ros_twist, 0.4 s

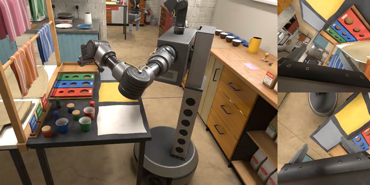R 379 -75 348, 0 0 -100, 0 100 0, 110. L 443 378 275, 45 -72 -53, 67 67 -33, 110. Base. Camera -166 1258 722, 29 -80 -52, -93 -37 5

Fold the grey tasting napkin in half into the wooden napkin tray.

right_twist: {linear: {x: 0.000, y: 0.000, z: 0.000}, angular: {x: 0.00, y: 0.00, z: 0.00}}
right_gripper: {position: 0.110}
left_twist: {linear: {x: 0.011, y: -0.115, z: 0.017}, angular: {x: -0.21, y: -0.46, z: -0.55}}
left_gripper: {position: 0.110}
cmd_vel: {linear: {x: 0.000, y: 0.000}, angular: {z: 0.000}}
